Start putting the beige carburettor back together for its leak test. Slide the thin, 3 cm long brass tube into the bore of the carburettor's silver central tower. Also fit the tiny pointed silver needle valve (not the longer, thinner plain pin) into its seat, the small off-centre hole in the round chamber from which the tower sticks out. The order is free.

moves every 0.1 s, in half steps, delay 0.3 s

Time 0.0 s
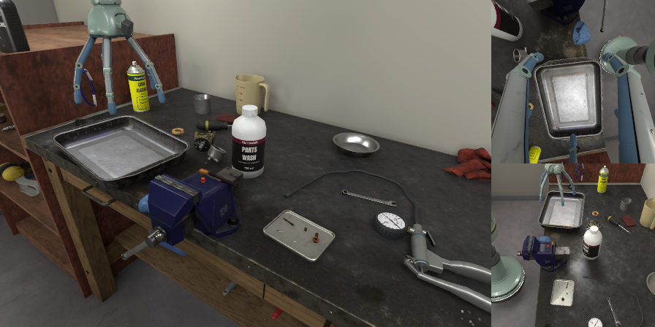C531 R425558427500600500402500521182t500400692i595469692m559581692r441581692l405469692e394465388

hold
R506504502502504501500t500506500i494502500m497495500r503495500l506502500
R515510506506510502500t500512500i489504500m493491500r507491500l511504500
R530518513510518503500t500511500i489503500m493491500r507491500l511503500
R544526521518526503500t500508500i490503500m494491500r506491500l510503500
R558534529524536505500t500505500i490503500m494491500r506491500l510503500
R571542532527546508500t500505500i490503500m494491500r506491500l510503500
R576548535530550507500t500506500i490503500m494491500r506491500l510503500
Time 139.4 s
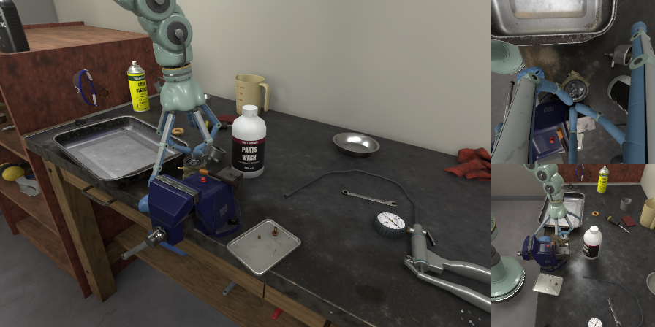C531 R470588406510599503598491484007t500490665i639455665m506508665r494508666l363456667e422487378

hold
hold
hold
R502502504500504500500
R506502509500510500500
R509502517499516502500
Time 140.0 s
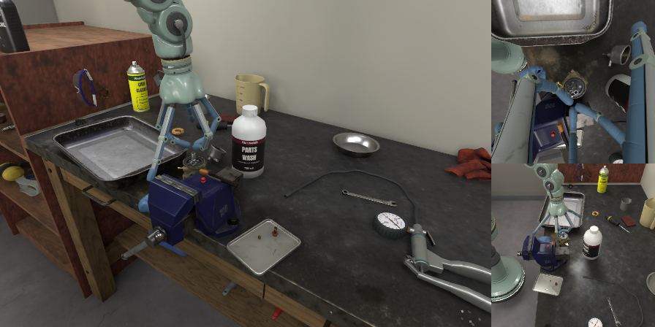C531 R470585406510599503598491484007t500490665i639455665m506508665r494508666l363456667e422486378

R511504521499522502500
R517504528500528500500
R517506528500530500500
R518504529500528500500
R516504525500526500500e512556527
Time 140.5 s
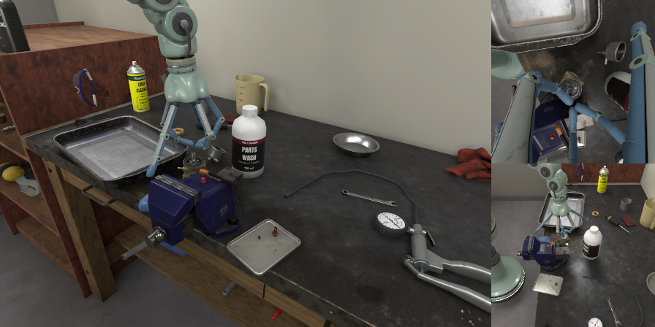C531 R471586409509600502596492474007t500490665i639455665m506508665r494508666l363456667e423490381

R514502518500518500500e512550517
R507502510502512501500
hold
hold
hold
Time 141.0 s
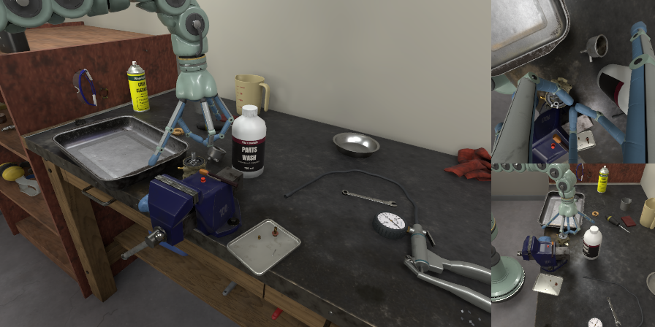C531 R476587415508600499587492451008t500490665i639455665m506508665r494508666l363456667e426505388

hold
hold
R499500494498494499500t500494500m504505500r497504499
R494502488498488499500t500493500m505506500r496506499
R489502479497480500500r497505500
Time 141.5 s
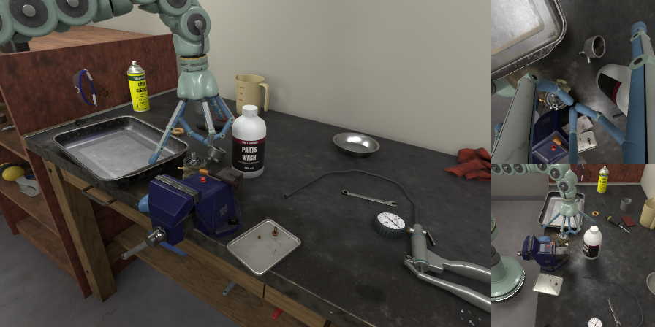C531 R476587416508600500586493450008t500490665i639455665m506508665r494508666l363456667e426505388

R485502471496472499500
R481502465496466499500
R479504464496466499500
R485510471497474498500
R491514483498482499500
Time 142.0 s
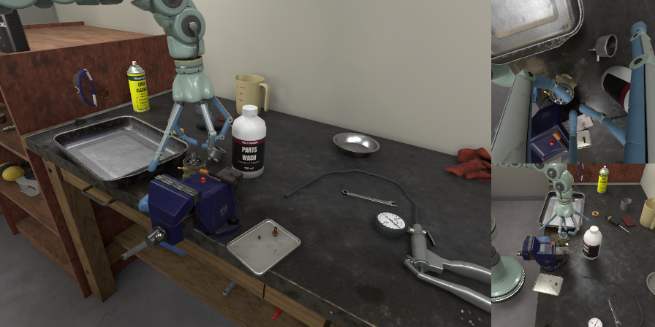C531 R473588411509600499593491465022t500483665i639455665m510514665r490514665l363456667e424497386

R494520491497490500500
R500522497
R500522500500500500500
R500520500
R501516498
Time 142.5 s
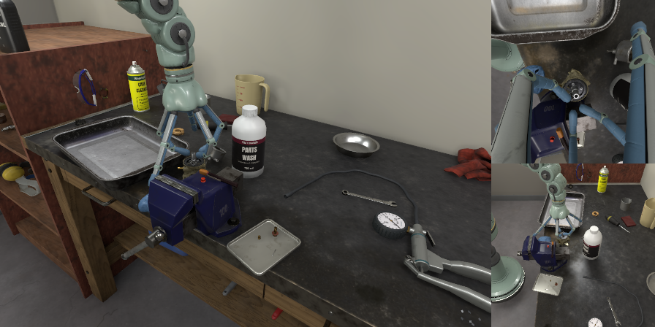C531 R470592405510599498598490483022t500483665i639455665m510514665r490514665l363456667e423491381

R500512500
R500506500
R500504500
hold
hold
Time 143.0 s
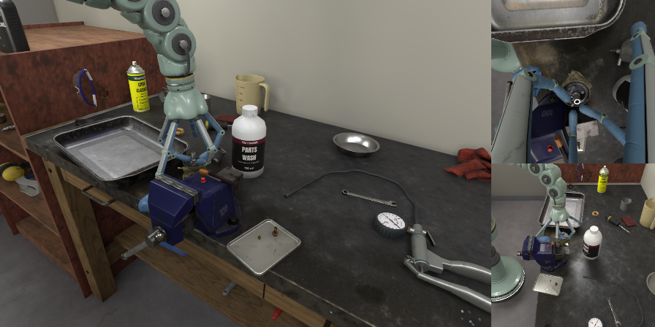C531 R471595405510599498598490483022t500483665i639455665m510514665r490514665l363456667e423493381

hold
R503500500
hold
R503500500
R503500500
R504500501
hold
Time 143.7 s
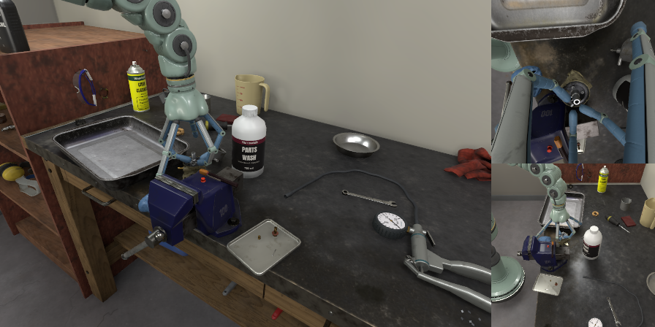C531 R471596405510599498598490483022t500483665i639455665m510514665r490514665l363456667e423494382

hold
R504498501
hold
hold
R503500500
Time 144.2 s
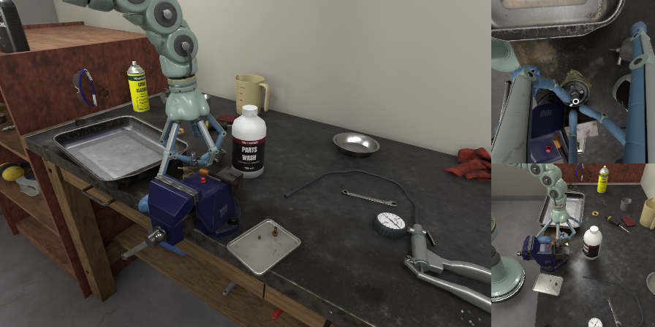C531 R471596405510599498598490483022t500483665i639455665m510514665r490514665l363456667e424494382

hold
hold
hold
R500496500t500500501
R500494500
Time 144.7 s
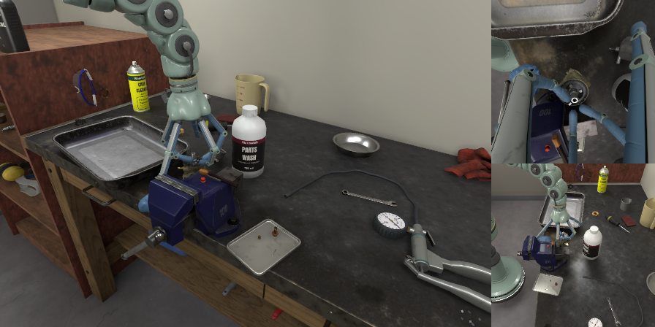C531 R472596405510599498598490483022t500483665i639455665m510514665r490514665l363456667e424495382

R497488500
R494486501
R493482500
R491480498
R491482498
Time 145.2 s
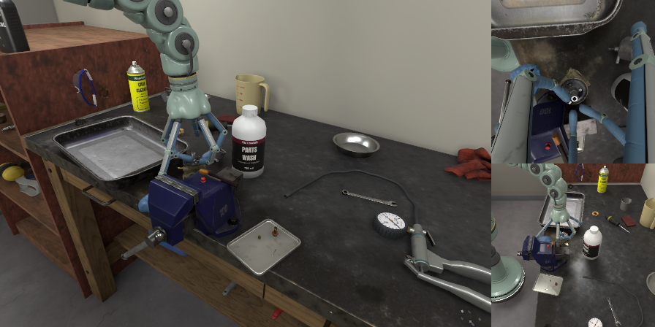C531 R472594405510599498598490483022t500483666i639455665m510514665r490514665l363456667e424494381

R491484498
R494488501
R497490500
hold
hold
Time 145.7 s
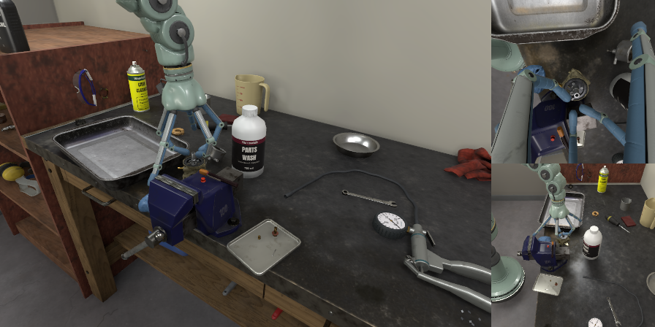C531 R470589405511599498598489483022t500483666i639455665m510514665r490514665l363456667e422489381

hold
R497488500
R498476499
R501458498500494500500
R504448495500484500500
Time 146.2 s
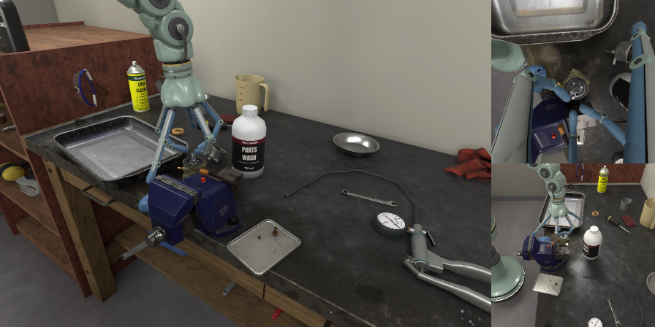C531 R470588405510599498598490483022t500483666i639455665m510514665r490514665l363456667e421488380

R504446491498468499500
R506452485500454497500
R509460482500442497500
R510464480501440496500
R506474485500454497500
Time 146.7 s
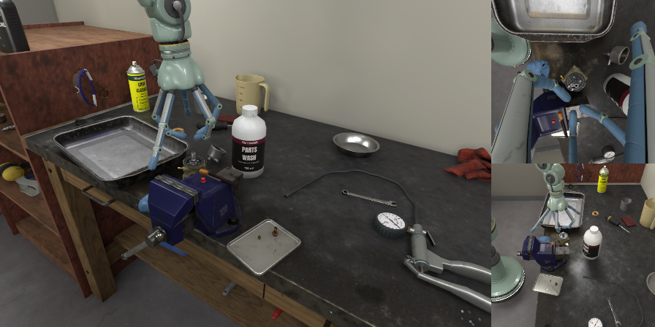C531 R470576404512599500599488499022t500483666i639455665m510514665r490514665l363456667e420479376

R504482491500470500500
R502492497500486500500
hold
hold
hold
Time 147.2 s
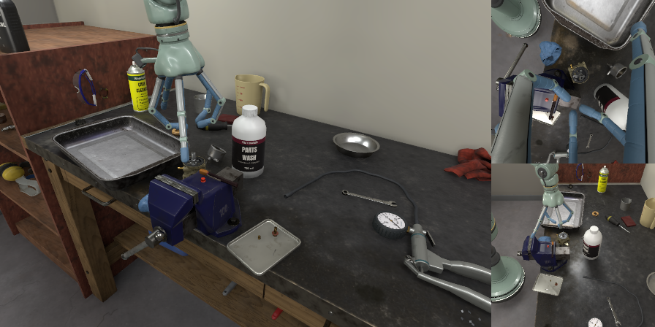C531 R472569400513599505592486537022t500483666i639455665m510514665r490514665l363456667e420474371

hold
Rt500499500m500500501
Rt500491509i494502506m505508510r494508510l503501503
Rt500468522i481506515m520528524r480528524l517505513
Rt500443525i467511522m532544525r468544525l529509519
Rt500439514i465511519m536550513r464550513l534511518
Rt500456503l524508511
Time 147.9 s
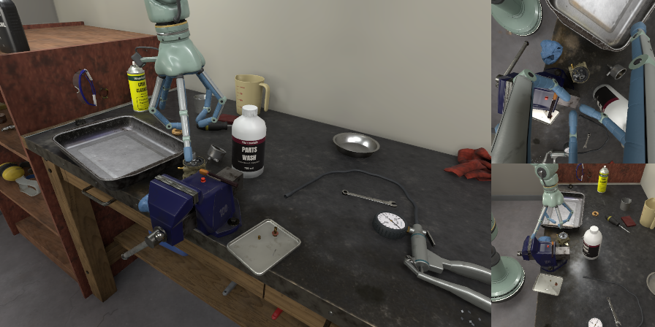C531 R472569400513599505591486539027t500480669i637455666m512516669r488516668l364456668e420474371

Rt500477498i490503504m515521498r485521498
Rt500491498i497501501
hold
hold
R510496490500492500500
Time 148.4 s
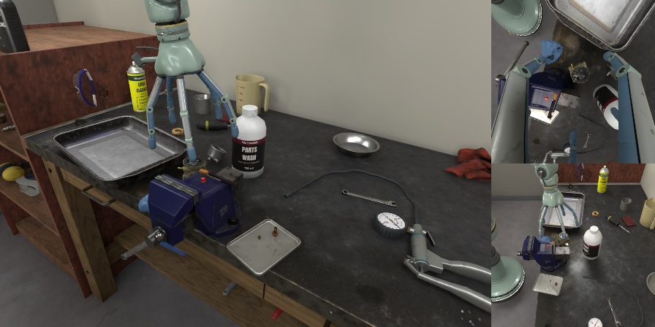C531 R472569400513599505591486539179t500403693i597469691m556577692r444577692l404469691e420474371

R521494476500484497500
R539492455499474494500
R554490438499466494500
R567488425499458492500
R574490416498452489500
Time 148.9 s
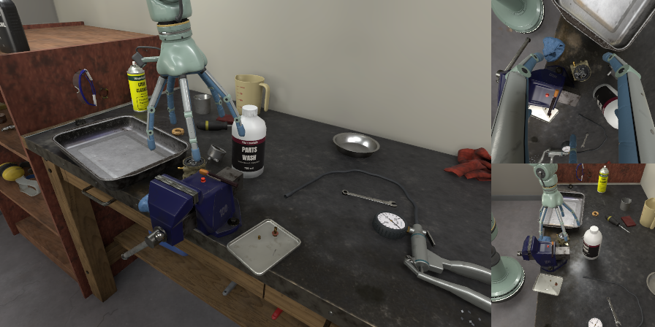C531 R474568398513599506589485544182t500400691i595469691m559582692r441581692l405469692e421474369

R575496414498448489500
R581506413500450487500
R582518419501452486500
R577526425502454484500
R570546440501458486500
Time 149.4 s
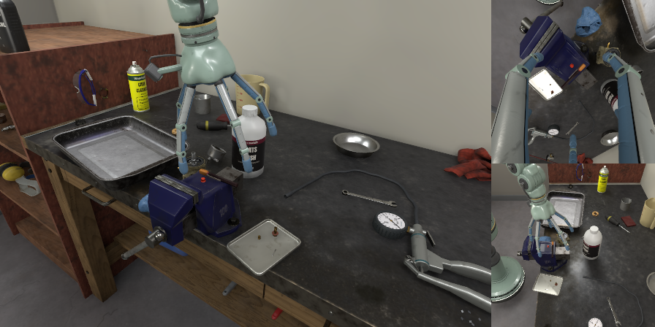C531 R491566379517598511564480574182t500400691i595469691m559582692r441581692l405469692e430477355

R566558460501464486500
R554576486501474486500
R539588505501482488500
R526586515502490491500
R515578514502494494500
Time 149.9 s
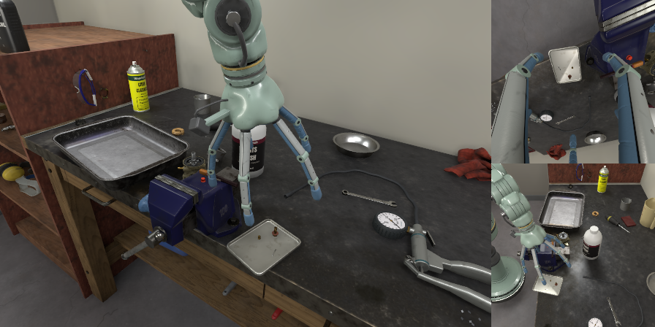C531 R511574362522595521528474592182t500400691i595469691m559581692r441581692l405469692e442494341

R503564510501498496500
R498548506
R496530505
R498518503
hold
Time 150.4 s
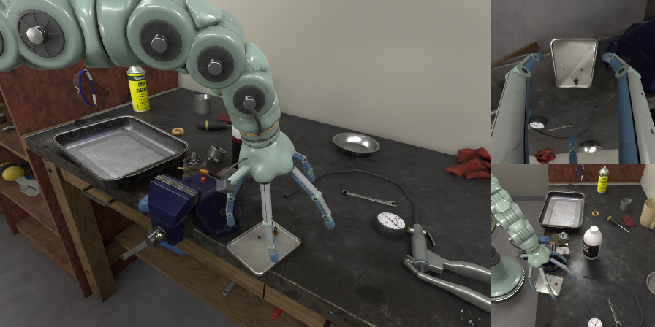C531 R518595364526594524516471594182t500400691i595469691m559581692r441581692l405469692e447511341

hold
hold
R498502499
hold
R498504499
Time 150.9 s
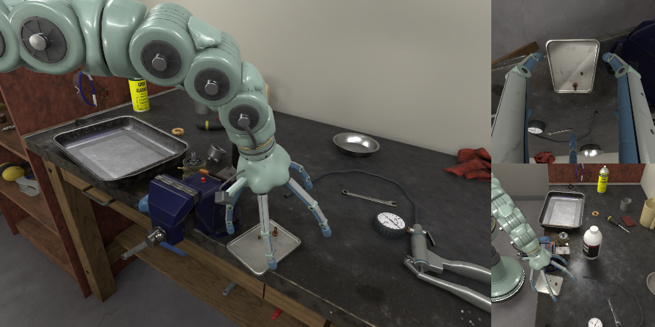C531 R518600365527593524516471594182t500400691i595469691m559581692r441581692l405469692e446512342

R498510499
R500514500
R500514500
R500512500
R500508500
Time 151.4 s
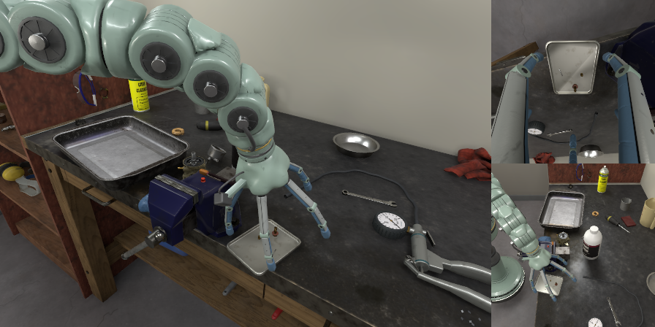C531 R517601365526593524517471594182t500400691i595469691m559581692r441581692l405469692e447513342

R502506501
hold
Rt500506500i495502500m497496500r503496500l505502500
hold
Rt500505500i495502500r502497500l504501500
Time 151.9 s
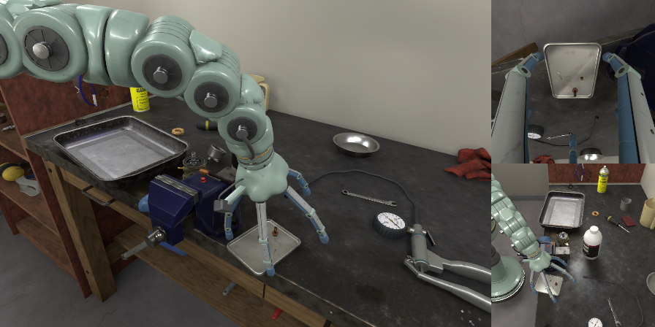C531 R517604365526593524517471594182t500400691i595469691m559581692r441581692l405469692e447514342

Rt500503500i496501500m498497500r502497500l503501500
Rt500499500i499500500
Rt500502501i494502502m497496501r503496501l505502501
Rt500508503i487504504m494491503r507491503l511504503
Rt500512503i483505504m491487504r510487504l516505504
Rt500512503
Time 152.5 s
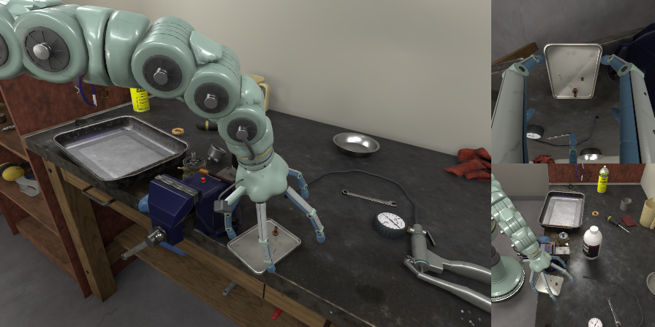C531 R517604365527593524517471594174t500405691i589471691m554575692r446575692l413472692e447514342

hold
Rt500509502i488503502m499499500r501499500l501500500
Rt500506501i491502502m502503499r498503499l496499499
Rt500503501i495501502m505507499r495507499l492497499
Rt500502500i497499500m506508498r494508498l490497498
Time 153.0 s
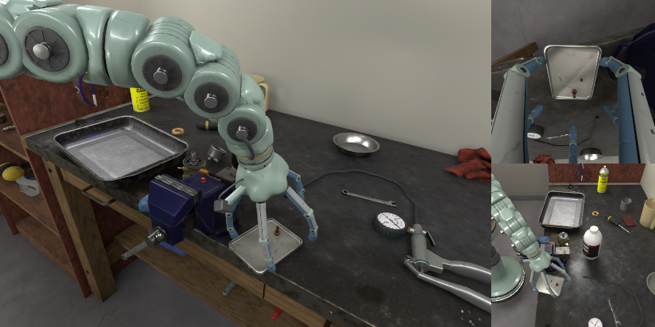C531 R517604365527593524517471594151t500408693i586472693m545562696r455561696l429477696e447514342

R501500498500502500500t500501500i499499500m505508498r495508498l491497498
R505500496500506500500t499500500i500499500m504506498r496506498l493498498
R510498497501514498500i500499500m503505499r497505499l495498499
R514498495501522498500t500499500i500499500m502503499
R517498498501528498500t500502501i497500501m500500499r500500501l501500500
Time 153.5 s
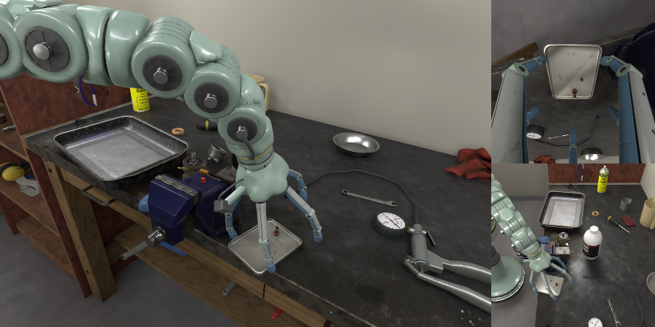C531 R518604365527593523518471594169t500406692i588471692m553572694r448572693l416473693e447515342

R520500497501532498500t500507502i490502503m495494502r505494502l508502502
R517500501501536498500t499512503i483504504m491488504r509488503l514505503
R517500501500538497500i484503503m492489503r508489502l513504502
R515498504501536496500t499513502i483503502m494491501r506492501l510503501
R512500504501536496500t499512502i484503502
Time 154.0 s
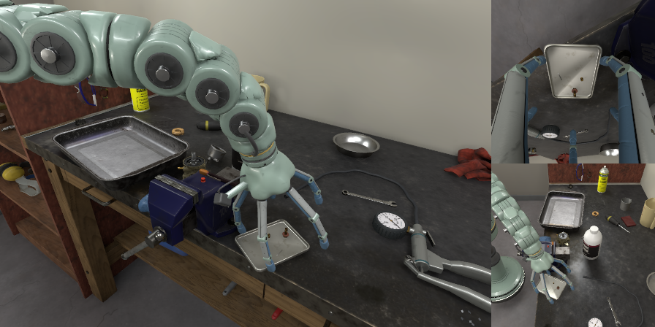C531 R522603364533593518538470587166t500407693i587472693m551571694r449570694l419474694e446516345

R509498504501536496500t499510502i487502502m500500499r500500499l499500500
R509498504499538494500t499506501i491500502m504506499r496505499l494498499
R508496506500538493500t499504500i494499501m506508498r494508498l491497498
R508496506499536492500t499503500i497499500m506508498r494508498l490497498e487518538
R506498505499536492500t499502500i498499500m505507498r495506498l492497498
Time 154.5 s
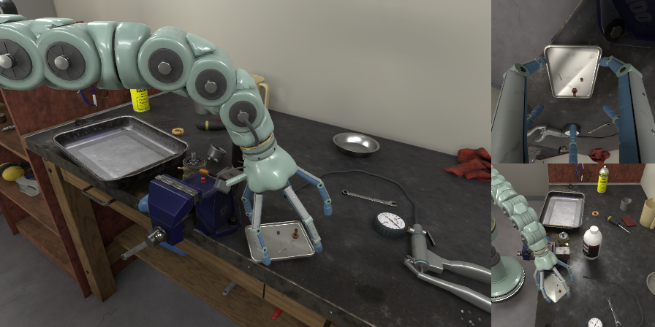C531 R526603364540592506564467570149t500408693i586472692m544561696r456561695l429477696e444520352

R505496506497536490500t500501501i498499501m504505499r497505499l494498499
R504494508497534488500i498500501m503504499r497504499l496499499e487500540
R500496510497534488500t500501500i498500500l497499499e486494542
R497494510497532488500i498500500m501502499
R502494511495530486500t500502500i496500501m500499500l501500500e489534537
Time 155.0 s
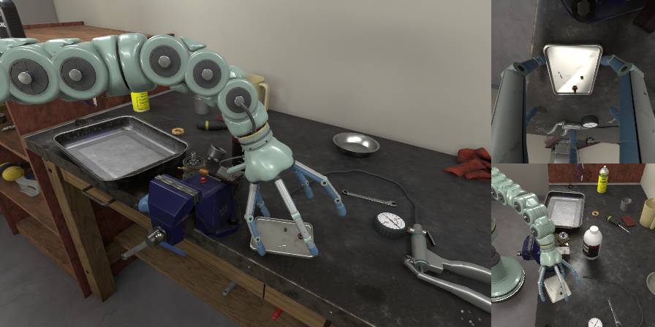C531 R528601364547588491580462545169t500406692i588471692m553572693r448572693l417473693e440527362

R501496508496522489500t500503501i495500501r501499500e494518528
R500498503498514493500t500505501i493501501m498497500r502497500l504501500e502510514
R500498503500508497500t500506501i492501501m497496500r503496500l504501500
Ri493501502m498497501r502497501l503501501
Rt500504500i495500501m500500501r500500501l500500501
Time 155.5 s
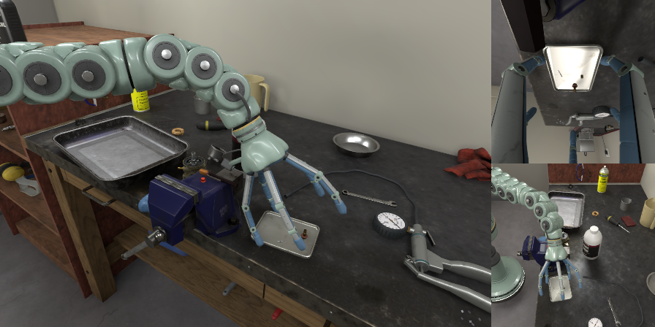C531 R528600366552582477585454526170t500406692i588472691m553573693r447572693l416473692e437530371

Rt500503501i496500501m501502500r499502500l498499500
R500500500t500502501i496500501m502502499
Ri496500501r499502499l498499499
Rt500502500i497500500
Rt500501500i499500500m500499500r500499500l501500500
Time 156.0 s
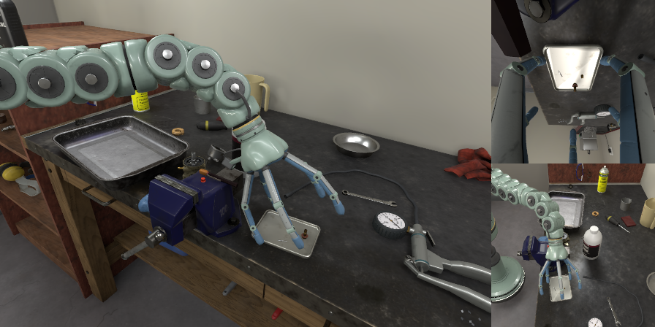C531 R529600366552582475585454524166t500407691i588471691m552571693r449570693l418473693e438531372

Rt500499500i501500500l501500501
Rm500500501r500500501l499500501
Rt500498500i501500500m501502500r499502500l498499500
Rt500498500i502499500m502502500r498503500l497499500
Rt500495500i505498501m504505500r496505500l494498500
Rt500495500i505498500m505506499r495507499l492497499
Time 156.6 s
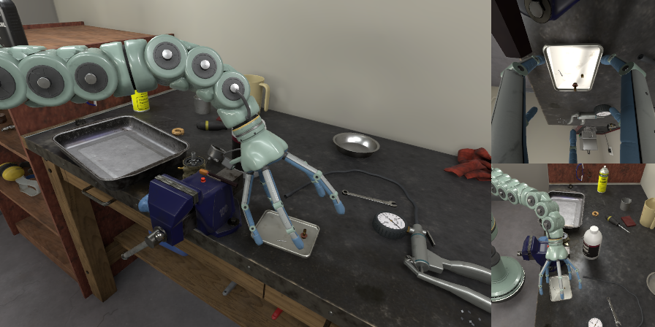C531 R529600366552582475585454524169t500405691i590471691m552572693r448571693l417473693e438531372

Ri503499501m504505499r496505499l493498499
Rr498503499
Rt500497499l498499499
Rm501501500r499501500
Rl499500500
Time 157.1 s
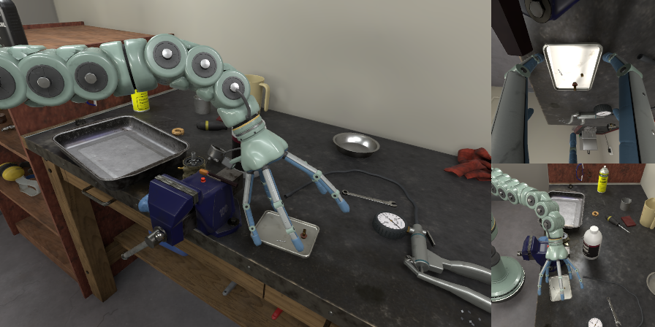C531 R529599366551582475585454524182t500401692i596469691m557579692r443579692l407470692e438531372

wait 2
Ri500500499
R500502500
R500496500t500499500e498486503
R500486500
R496470502
R489458502t500504501i496501501m498498500r501498500l503501500
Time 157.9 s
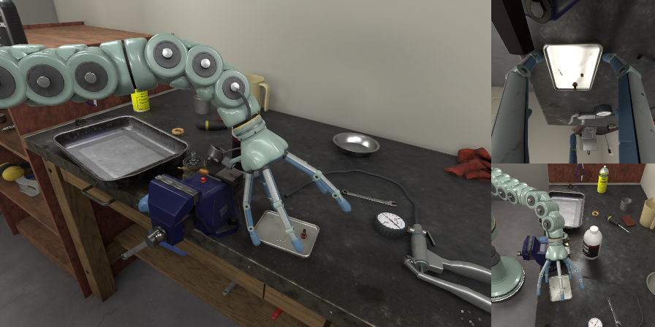C531 R528599366551582475585454524182t500400691i595469691m559581692r441581692l405469692e438531372

R482442504t500509501i491503501m495493500r505493500l508503500
R475426506500498500500t500512500i488504500m494491499r506491499l510503499e482392504
R462422514t500510499i489503499m494492499r506492499l510503499e471376498
R453414519502494501500t500507499i490503499m494491499r506492499l510503499e461386498
R442424524495486506500t500506500i488504500m493490500r507490500l512504500e457404497
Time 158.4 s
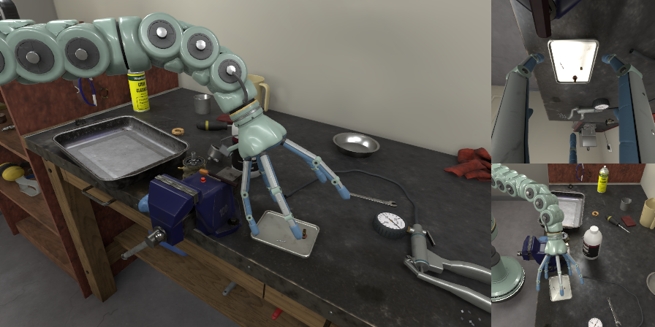C531 R526588366552582476585453524174t500406692i588471692m555575692r445575692l411471692e434514374

R441434528487478510500t500506500i487504500m492490500r507490500l512504500e463414499
R443448529475466513500t500507500i487504500m492489500r508490500l512504500
R442462534464454515500t500508500i488504500m492490500r507490500l512504500
R444476538455444516500t500508500i488504500m492489500r507490500l512504500
R443484535449440517500t500509500i488504500m492490500r507490500l512504500
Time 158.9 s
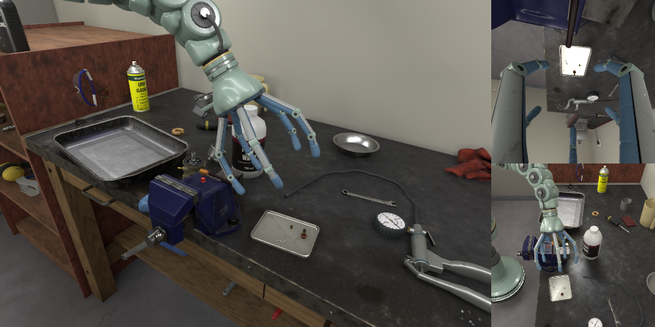C531 R513569373552583478583458538140t500419692i568478691m543560691r456560691l430477691e424488373

R445488536448438516500t500510500i488504500m493490500r507490500l512504500
R445494533448438513500t500511500i495502500m497496500r507490500l510503500
R447496533447438510500t500511500i495502500m497496500r503496500l505502500
R449498531447438507500t500511500m497496500r502497500l503501500
R448502528447438507500t500511500
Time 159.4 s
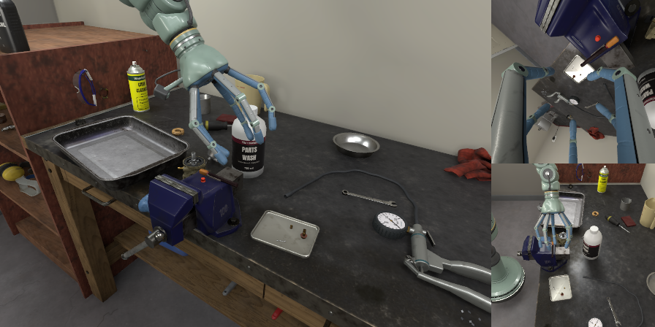C531 R499564381554579472556491582106t500433691i551484691m532544691r467545691l448483691e415480379

R449506527447438507500t500503500i494502500m497495500r504494500l507502500
R450506530445438506500t500509499i485505498m490487498r510486498l516505498
R451510528445440506500t500502500i499500500m499499500r501499500l501500500
R452512527446440504500i506498501m504505501r496505501l493498501
R453514525446440504500r494508501
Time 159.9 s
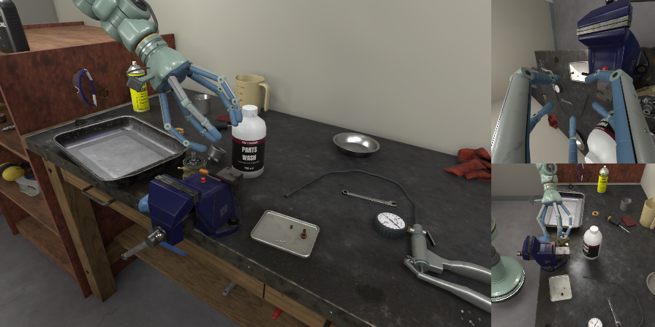C531 R486563389567568470502538593085t500449692i545485691m528538691r472539691l455485691e401477387

R452518524444440505500
R455516523445440503500
R455518523445440503500
R456518522445440503500
R456522525444440505500
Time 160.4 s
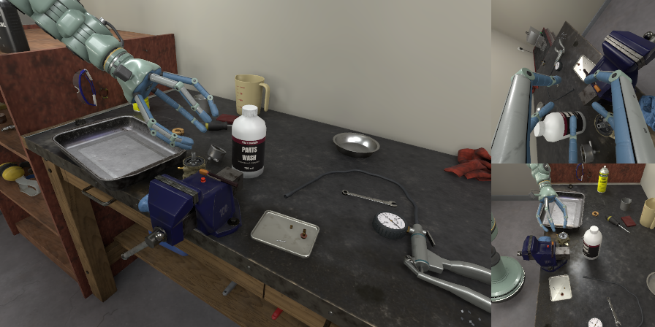C531 R474566396580557480458576550084t500452691i545485692m528539692r472539691l454485692e383480394

R457522520444442505500
R458524519444444505500
R463526519448448503500
R476530515456458502500
R488536513470470503500
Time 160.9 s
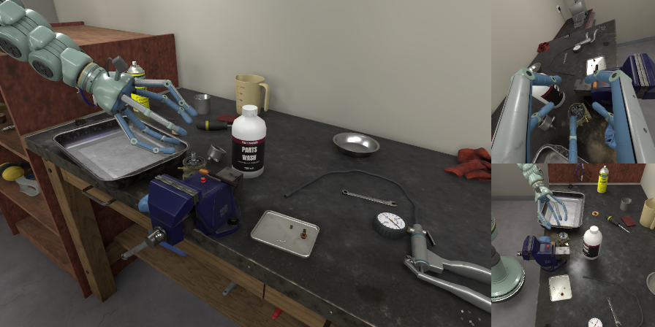C531 R462571404585553499449582473084t500452691i545485692m528539692r472539691l454485692e362489396

R502544507483484502500e505538504
R510548503
R515544504
R513536502
R510524500
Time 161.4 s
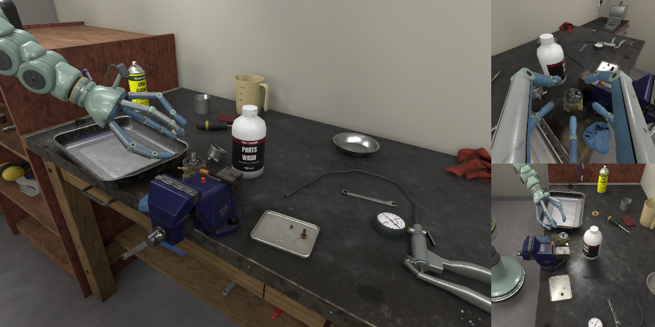C531 R458579408583555507461568438084t500452691i545485692m528539692r472539691l454485692e357498397

R507516500
Re513498500
R500502500500498500500
R500500500
hold
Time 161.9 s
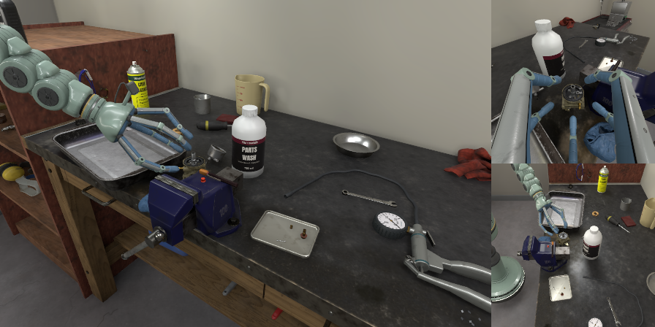C531 R461588408583555507461567438084t500452691i545485692m528539692r472539691l454485692e362504399

hold
R503504500
R506508499
R512516501
R516520502t500502500i499500500m499498500r501498500l502501500
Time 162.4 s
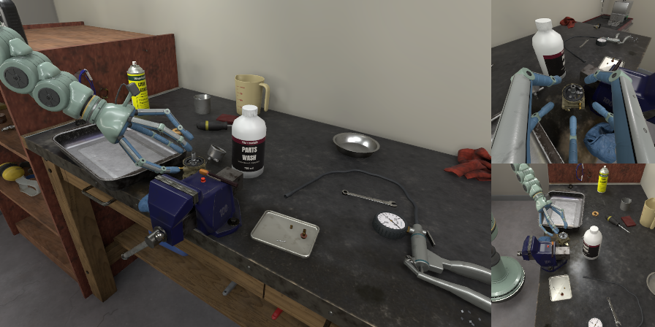C531 R461588408583555508461567437084t500452691i545485692m528539692r472539691l454485692e362504398

R518524503t500505499i493502499m496494499r504495499l507502499
R518524503t500502500i499500500m499499500r501499500l502501500
R514522501l499500500
R511518498
R510514500
